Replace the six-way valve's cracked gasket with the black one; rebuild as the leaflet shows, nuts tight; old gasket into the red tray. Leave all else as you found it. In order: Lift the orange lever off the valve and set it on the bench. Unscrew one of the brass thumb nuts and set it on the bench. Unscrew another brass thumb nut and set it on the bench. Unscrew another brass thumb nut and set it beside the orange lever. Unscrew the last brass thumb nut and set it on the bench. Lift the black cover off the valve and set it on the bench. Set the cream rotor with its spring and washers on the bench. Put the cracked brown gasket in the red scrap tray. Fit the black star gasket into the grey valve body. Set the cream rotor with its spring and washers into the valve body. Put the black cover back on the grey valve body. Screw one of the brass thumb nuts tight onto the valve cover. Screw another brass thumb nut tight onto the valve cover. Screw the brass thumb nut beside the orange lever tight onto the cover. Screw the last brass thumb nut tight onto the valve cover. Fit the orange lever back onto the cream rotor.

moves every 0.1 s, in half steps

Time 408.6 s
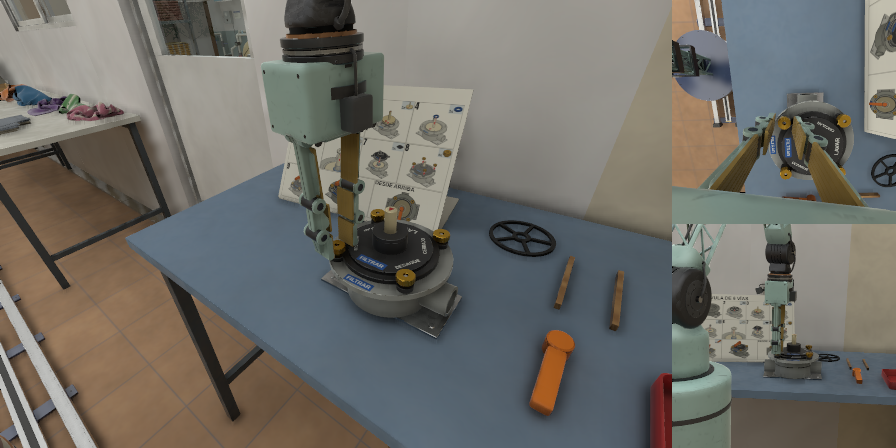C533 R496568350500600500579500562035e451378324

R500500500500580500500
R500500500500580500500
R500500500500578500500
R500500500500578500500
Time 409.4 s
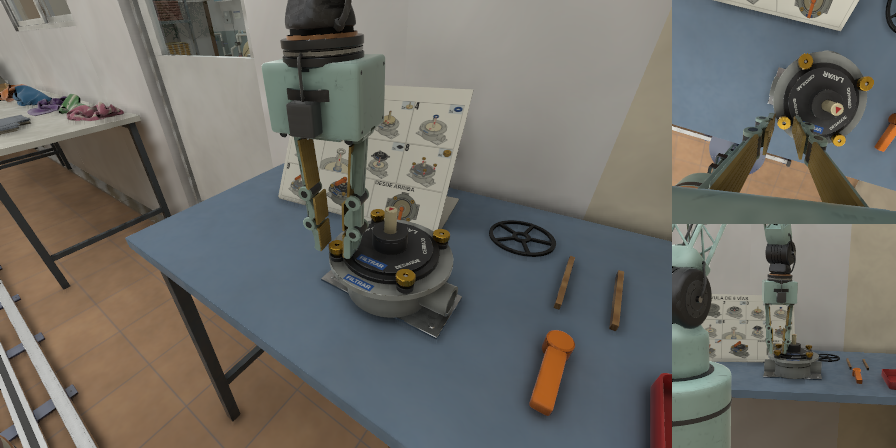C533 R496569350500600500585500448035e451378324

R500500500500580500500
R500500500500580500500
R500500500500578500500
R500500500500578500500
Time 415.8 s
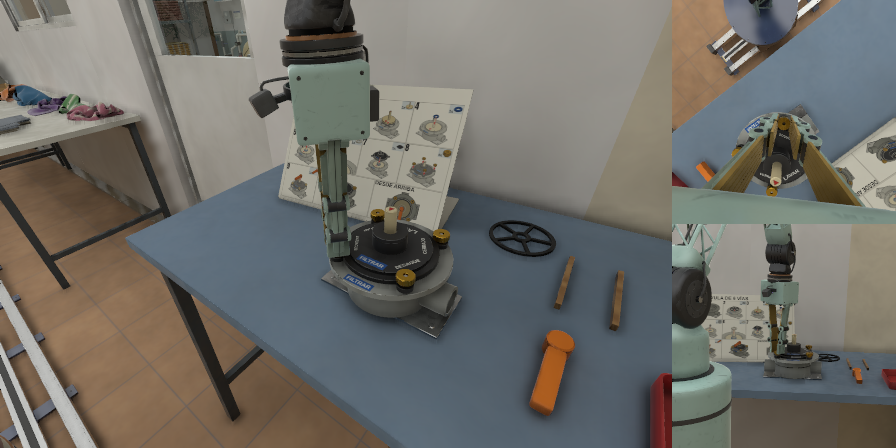C533 R496569350500600500481500598022e451378324

R500494500500468500500
hold
hold
hold
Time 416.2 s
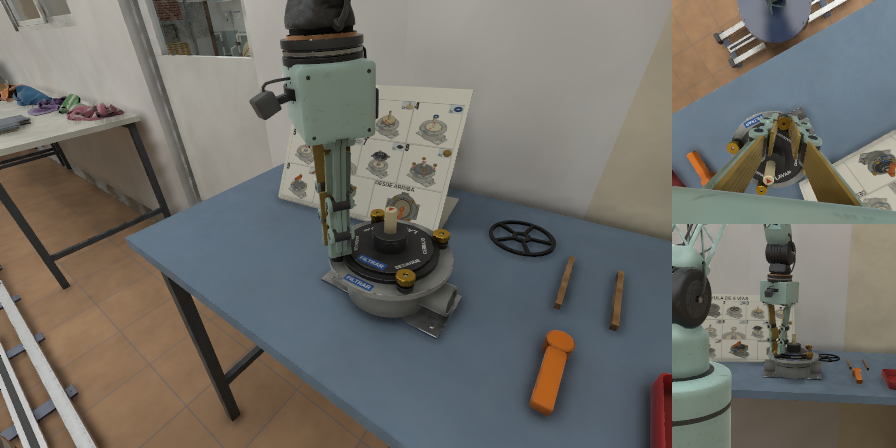C533 R496569350500600500471500596022e451378324

R500494500500500500513
hold
hold
hold
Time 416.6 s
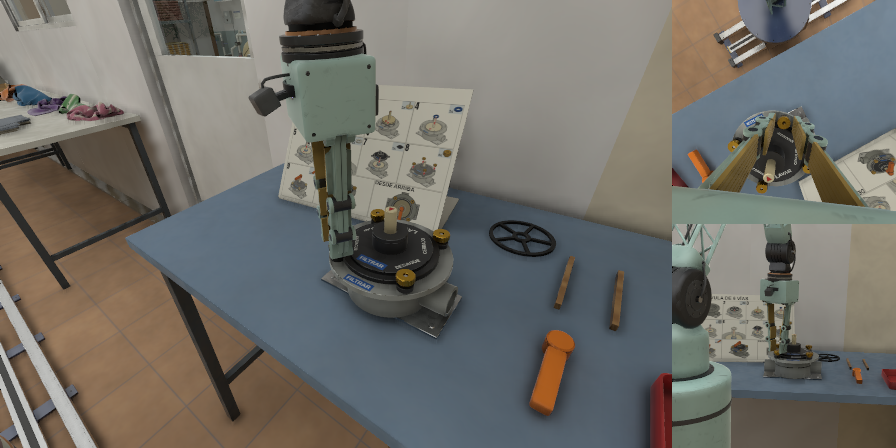C533 R496568350500600500471500596035e450377324

R500502500500506500500
R500502500500520500500
R500502500500540500500
R500500500500562500500
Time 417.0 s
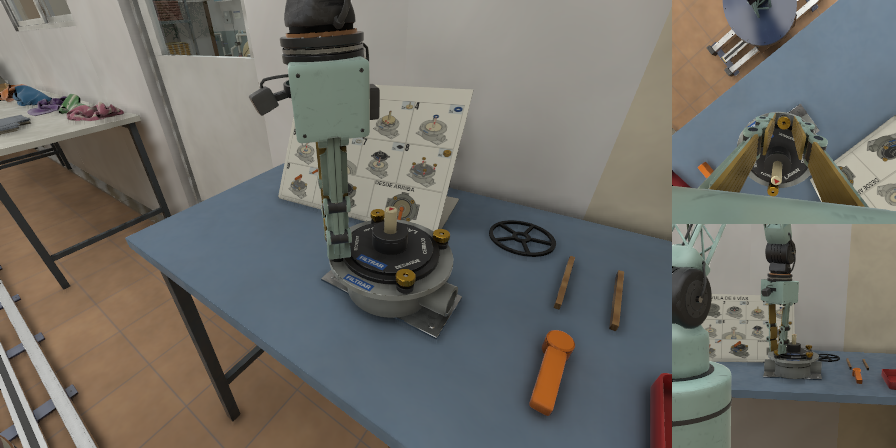C533 R496568350500600500493500600035e451377324

R500500500500576500500
R500500500500578500500
R500502500500580500500
R498500499500580500500
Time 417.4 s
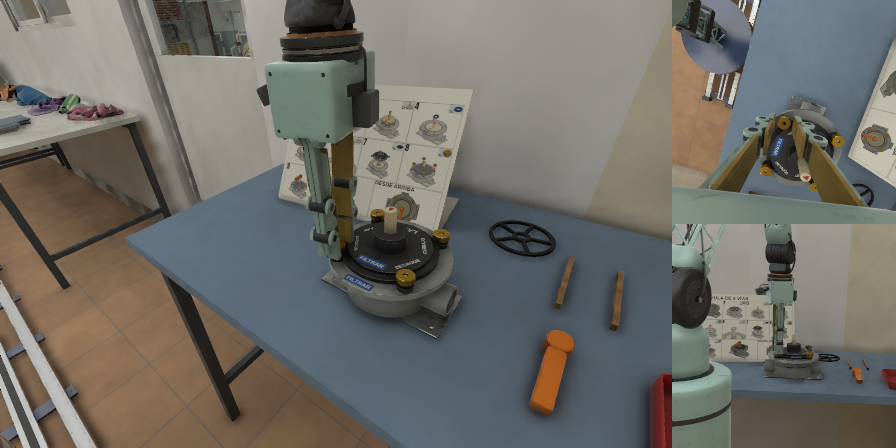C533 R496568350500600500551500586035e451378324

R500500500500580500500
R500500500500580500500
R500500500500580500500
R500500500500578500500
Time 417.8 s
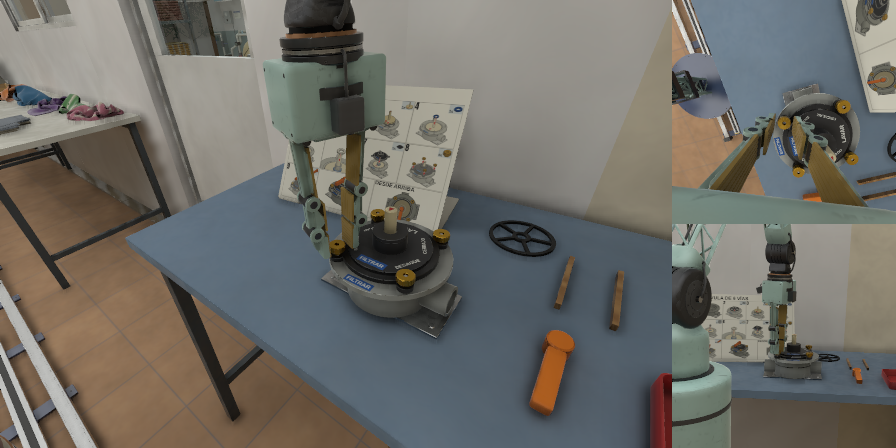C533 R496568350500600500591500541035e451378324

R500500500500578500500
R500500500500580500500
R500500500500580500500
R500500500500580500500
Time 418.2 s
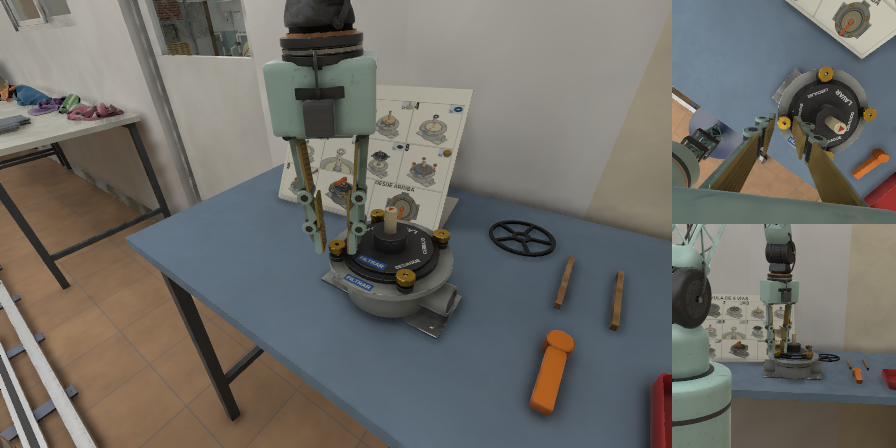C533 R496568350500600500598500481035e451378324

R500502500500580500500
R500502500500580500500
R500500500500578500500
R500500500500578500500
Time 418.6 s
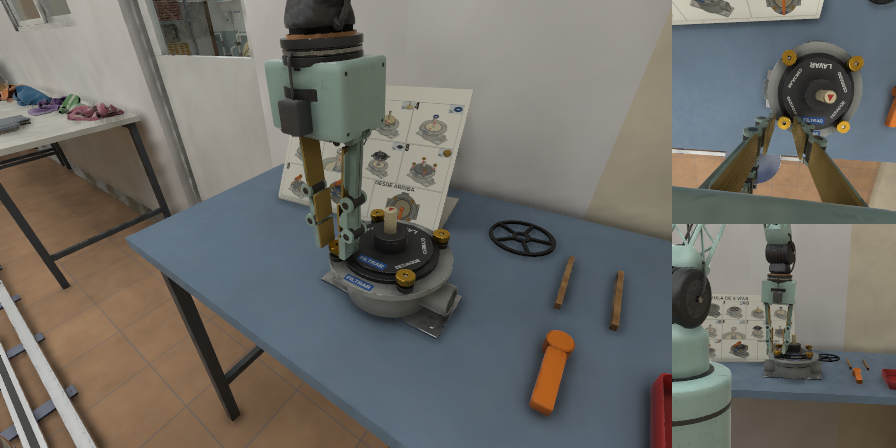C533 R496568350500600500570500428035e451378324

R500500500500580500500
R500500500500580500500
R500500500500580500500
R500500500500580500500
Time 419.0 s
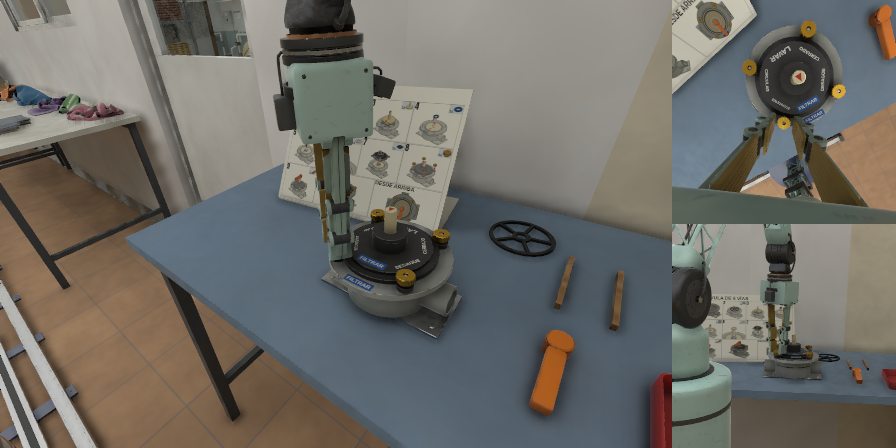C533 R496568350500600500515500401035e451378324

R500500500500578500500
R500500500500578500500
R500502500500580500500
R500502500500580500500
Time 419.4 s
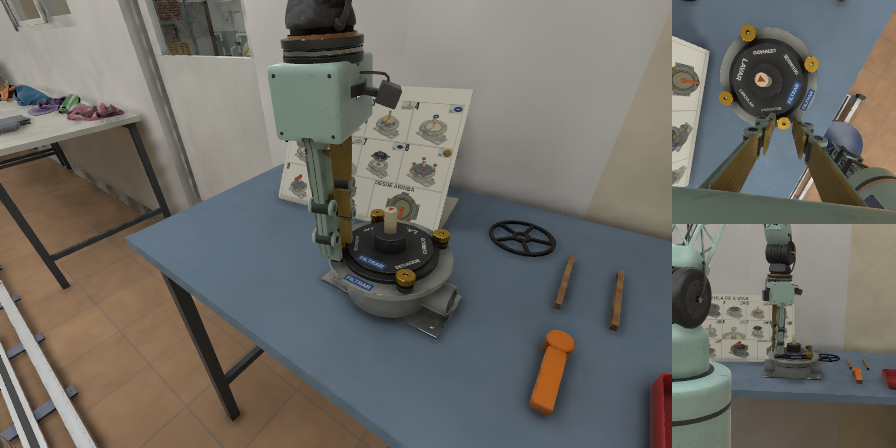C533 R496569350500600500456500410035e451378325

R500500500500580500500
R500500500500580500500
R500500500500580500500
R500500500500572500500
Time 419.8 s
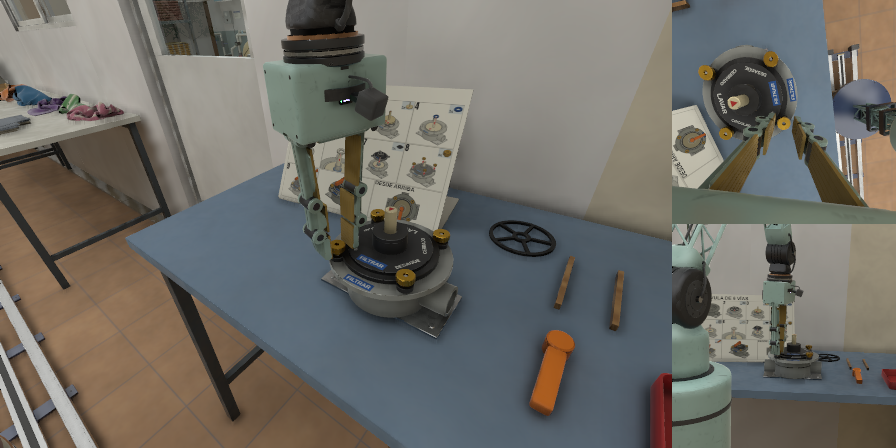C533 R496569350500600500413500451035e451378325

R500500500500554500500
R500500500500534500477
hold
hold
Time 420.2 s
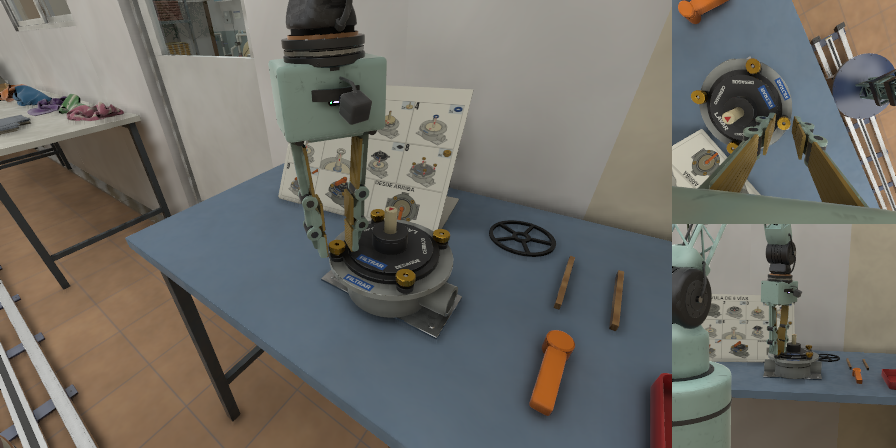C533 R496569350500600500404500471030e451378324

hold
hold
hold
R500500500500496500500
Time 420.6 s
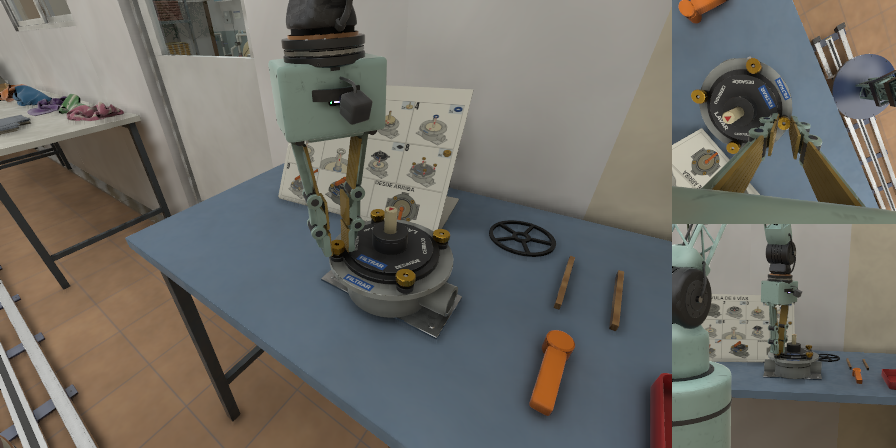C533 R496569350500600500404500471022e451378324

R500500500500482500500
R500500500500464500500
R500500500500442500500
R500500500500426500500
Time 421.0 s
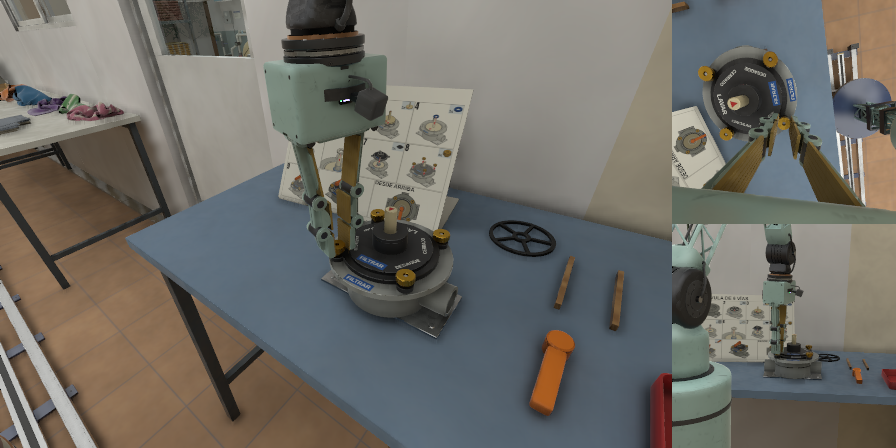C533 R496569350500600500420500440022e451378325

R500500500500420500500
R500500500500420500500
R500500500500420500500
R500500500500420500500
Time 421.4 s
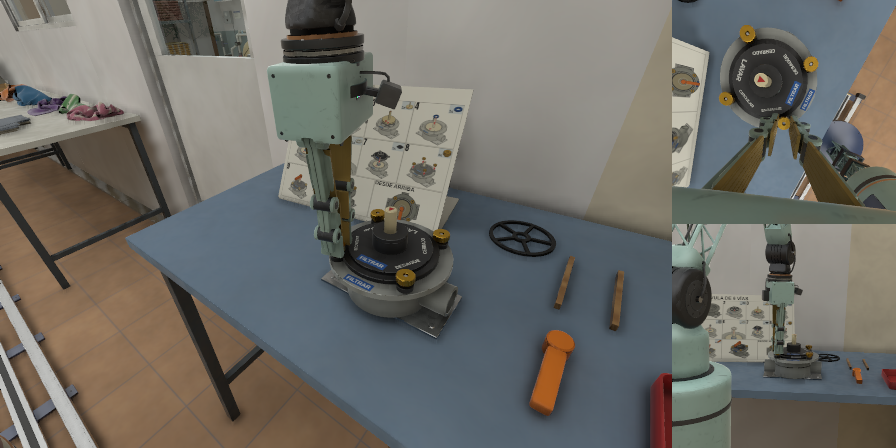C533 R496569350500600500469500405022e451378325

R500498500500420500500
R500498500500422500500
R500498500500422500500
R500498500500420500500
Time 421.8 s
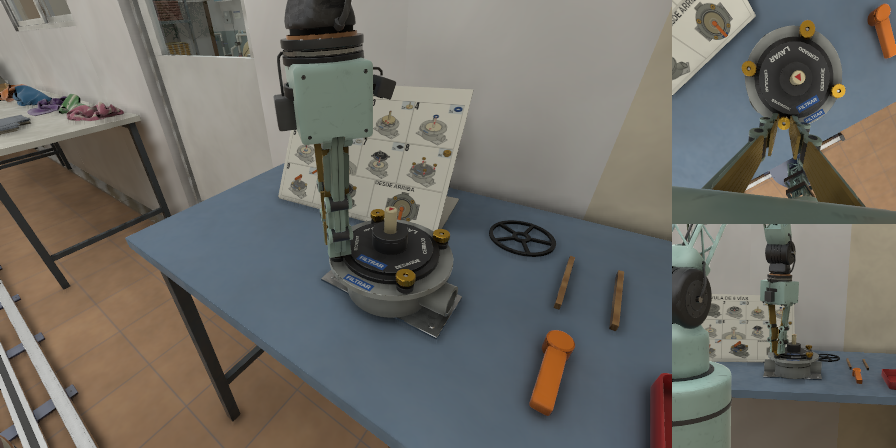C533 R496569350500600500529500404022e451378325

R500498500500420500500
R500498500500420500500
R500498500500420500500
R500498500500420500500
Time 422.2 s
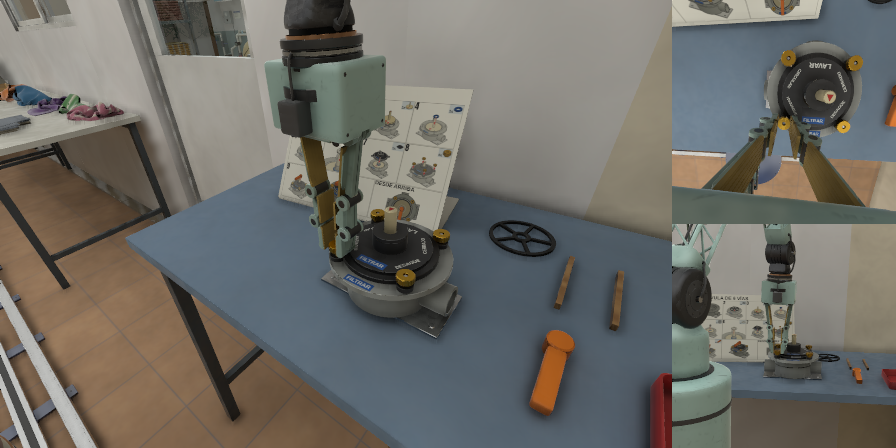C533 R496568350500600500579500439022e451378324

R500498500500420500500
R500496500500420500500
R500496500500420500500
R500496500500420500500
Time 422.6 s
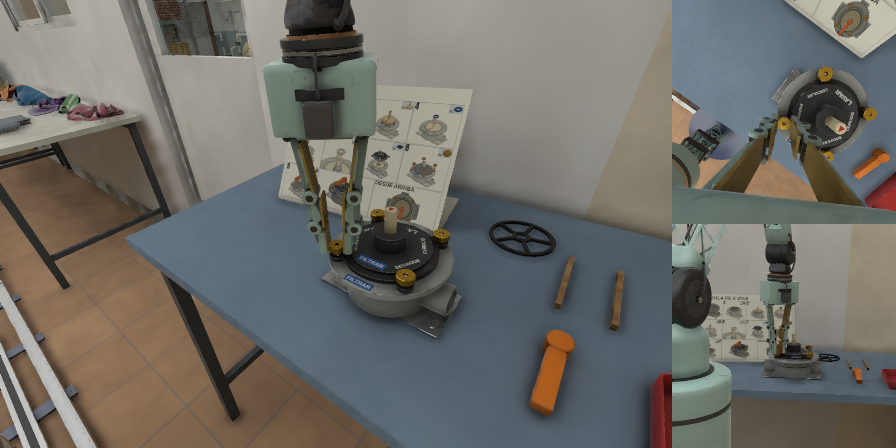C533 R496568350500600500600500495022e451378324

R500496500500420500500
R500496500498422499500
R500496500500422500500
R500496500500420500500
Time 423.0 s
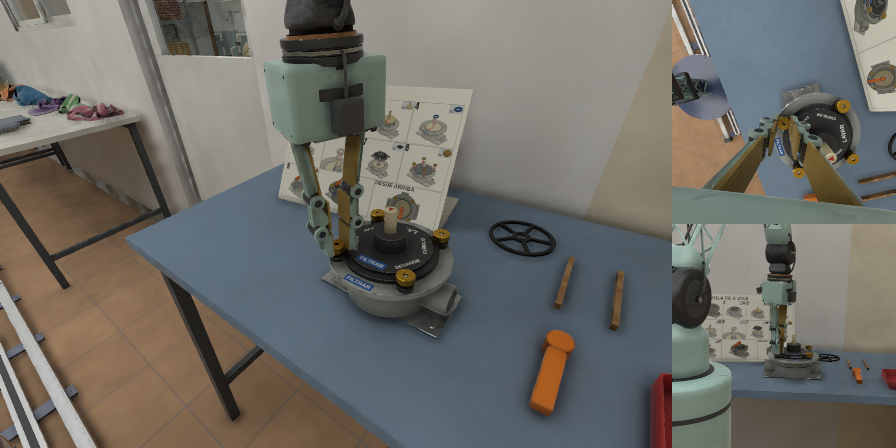C533 R496568350500600500585500553022e451378324

R500496500500420500500
R500496500498420499500
R500496500500420500500
R500496500500420500500
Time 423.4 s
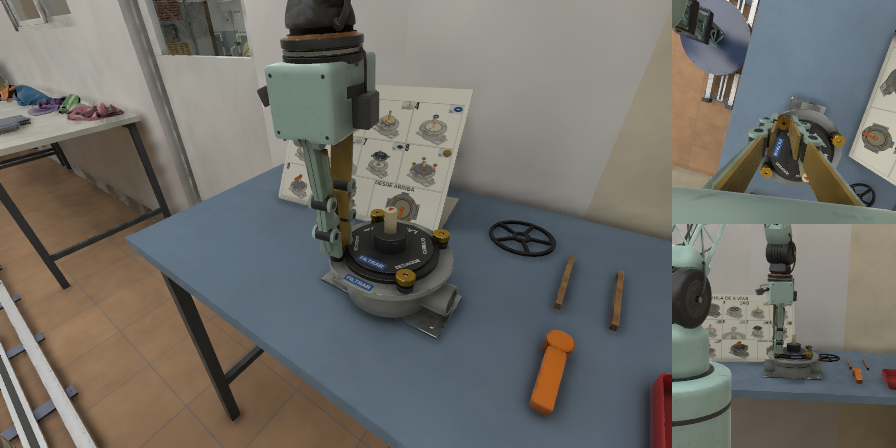C533 R496568350500600500539500592022e451378324

R500494500500420500500
R500494500500420500500
R500494500500426500500
R500494500501444498500
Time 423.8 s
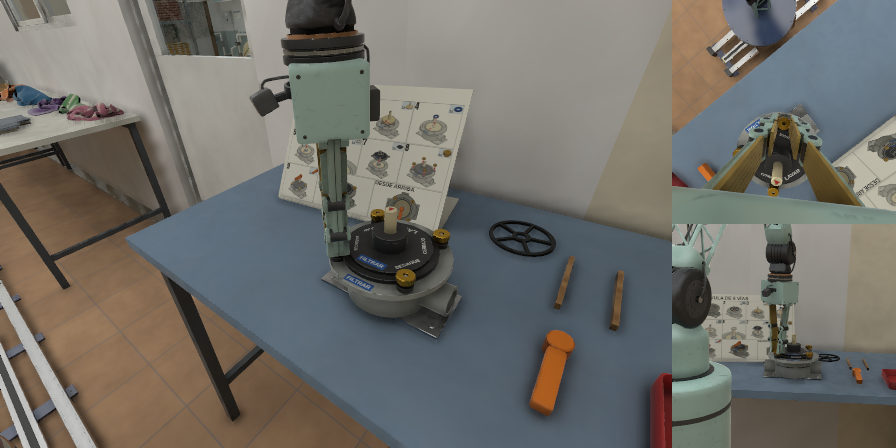C533 R496568350500600500482500598022e451378324

R500494500501464498500
R500494500500484500500
hold
hold
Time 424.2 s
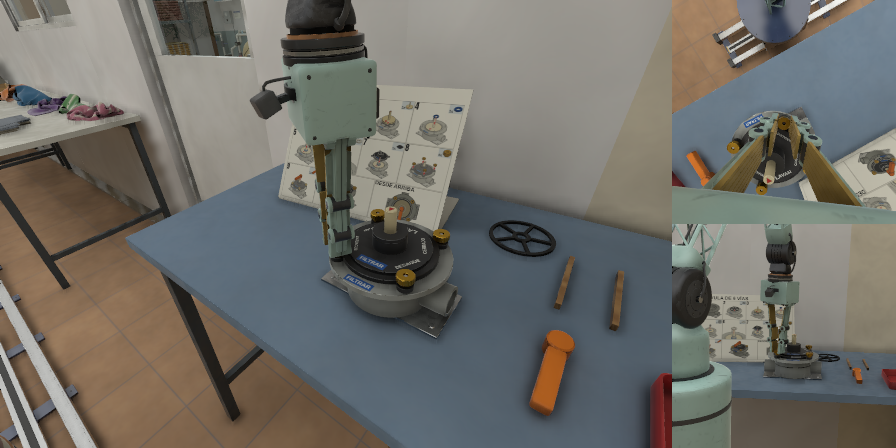C533 R496568350500600500471500596022e451378324

R500494500498500499513
R500494500500500500500
hold
hold
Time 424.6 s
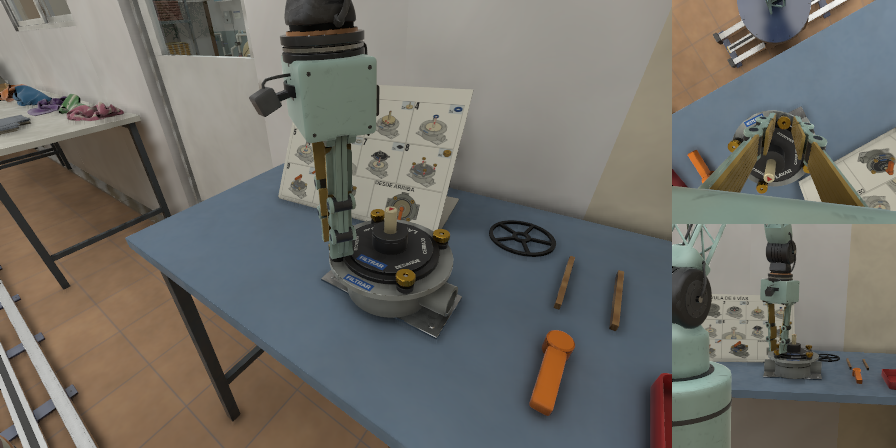C533 R496567350500600500471500596035e451377324

hold
hold
R500502500500504500500
R500502500500518500500
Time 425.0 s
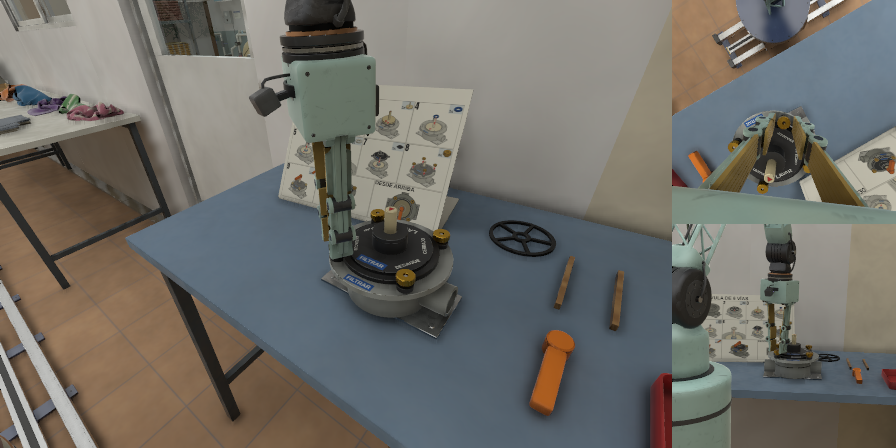C533 R496568350500600500474500597035e451377324

R500500500500534500500
R498500499500556500500
R500500500500574500500
R500500500500580500500
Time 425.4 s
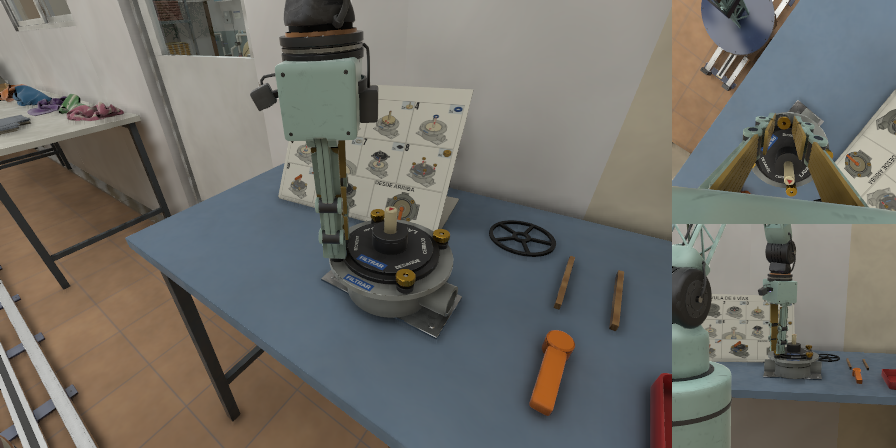C533 R496568350500600500520500598035e451377324

R500500500500580500500
R500500500500580500500
R500500500500580500500
R500500500500580500500
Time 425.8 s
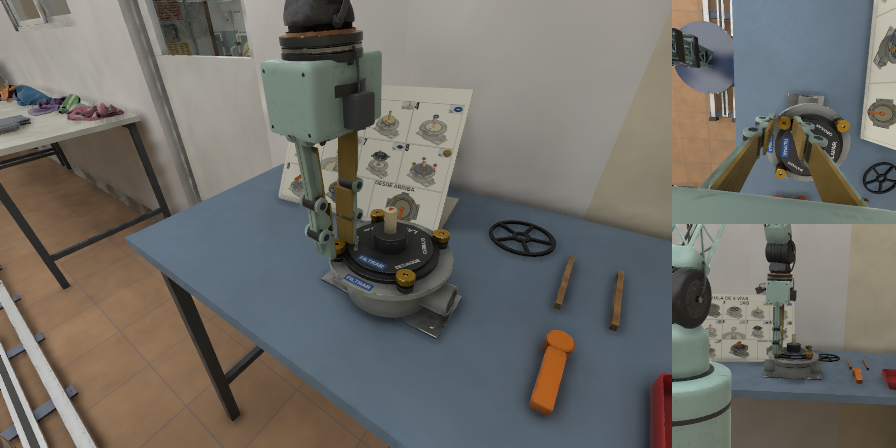C533 R496568350500600500573500569035e450377324

R500500500500578500500
R500502500500578500500
R500500500500580500500
R500500500500580500500
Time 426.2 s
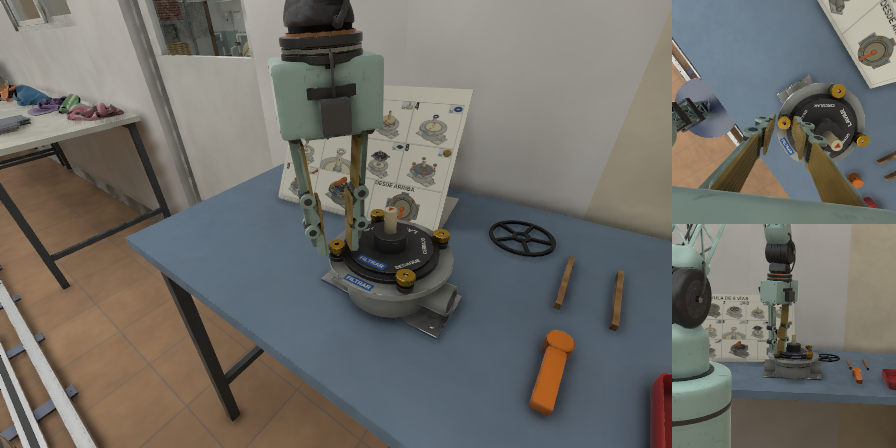C533 R496568350500600500599500514035e451377324

R500500500500580500500
R500502500500580500500
R500500500500580500500
R500500500500578500500
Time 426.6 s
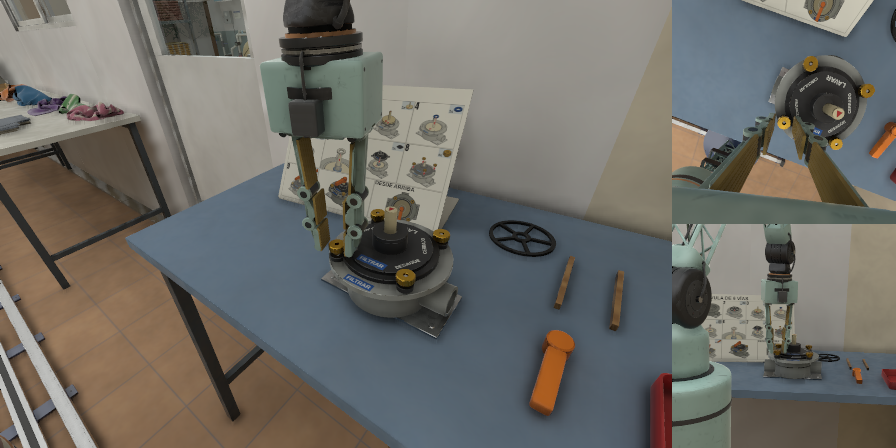C533 R496568350500600500589500455035e451377324

R500500500500578500500
R500502500500580500500
R500500500500580500500
R500500500500580500500
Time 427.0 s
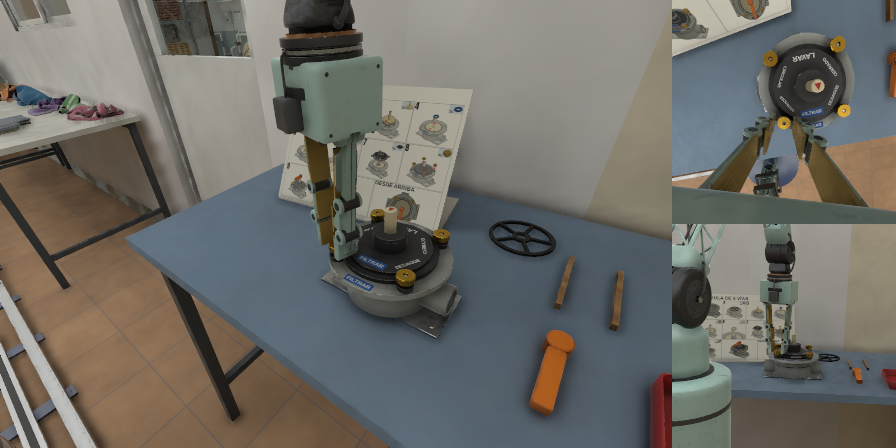C533 R496568350500600499547499412035e451378324

R500500500502580501500
R500500500502578501500
R500500500500578500500
R500500500500580500500
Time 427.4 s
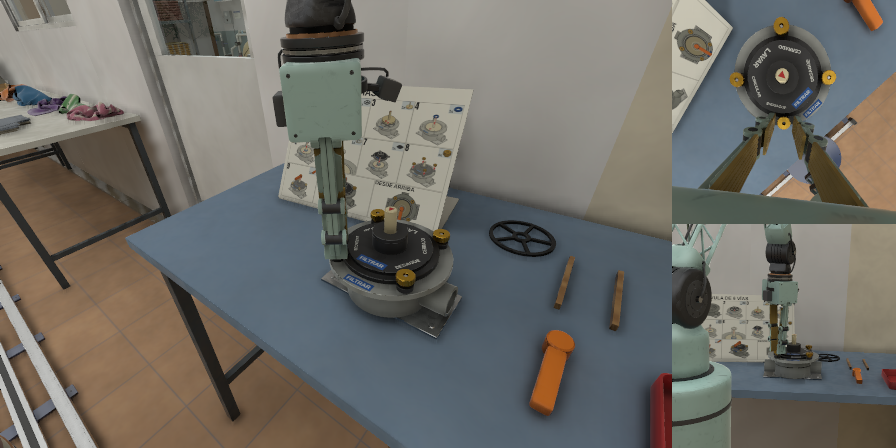C533 R496568350500600500488500401035e451378324

R500502500500580500500
R500502500500580500500
R499500502500580500500
R500500500500580500500
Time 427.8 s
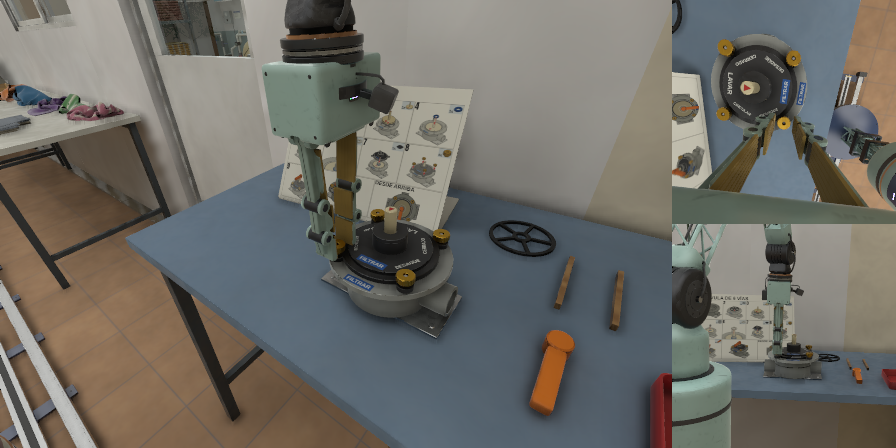C533 R496568350500600500433500426035e451378324

R500500500500578500500
R500500500500574500500
R500500500500558500500
R500500500500538500477
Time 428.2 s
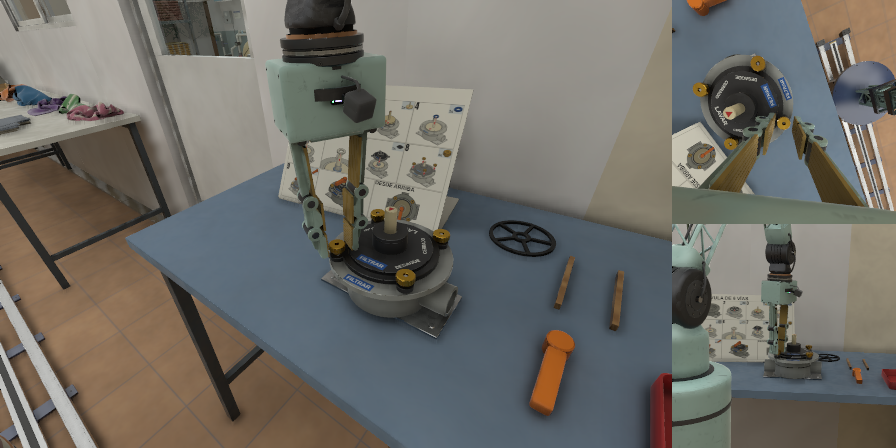C533 R496568350500600500406500467035e451378324

R500500500500518500500
hold
hold
hold
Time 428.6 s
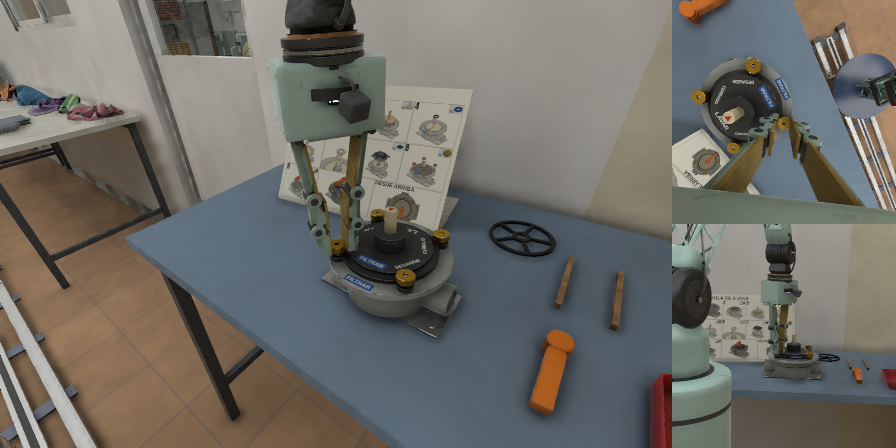C533 R496568350500600500404500471022e451378324

hold
R500500500500496500500
R500500500500484500500
R500500500500468500500
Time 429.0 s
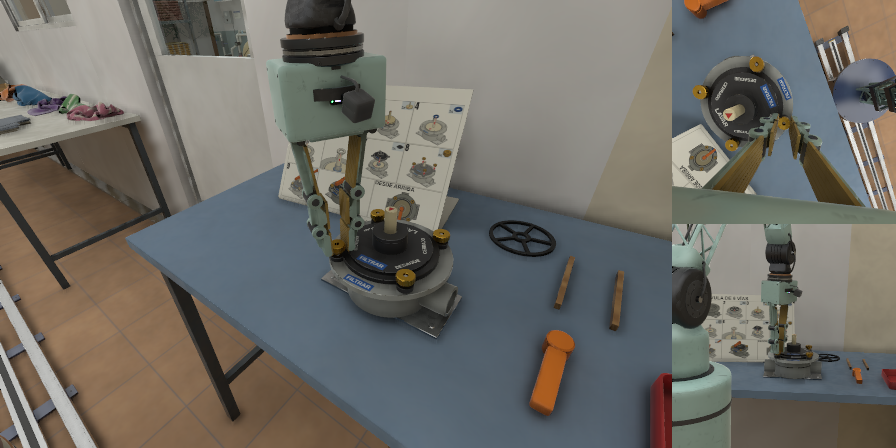C533 R496568350500600500407500463022e451378324

R500500500500446500500
R500500500500428500500
R500500500500422500500
R500500500500420500500
